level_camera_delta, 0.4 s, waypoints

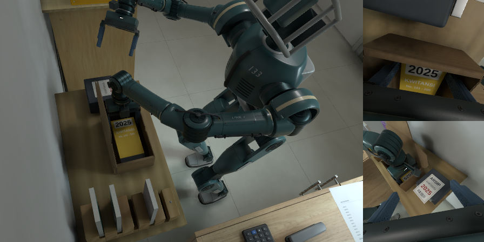R -111 813 806, -17 65 -74, -97 0 22, 110. L -62 1003 609, 5 99 -16, 95 0 33, 99. Base. Camera 1036, 14 84 53, 99 -16 0

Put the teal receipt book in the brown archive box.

R500500500 L507421493502496504511
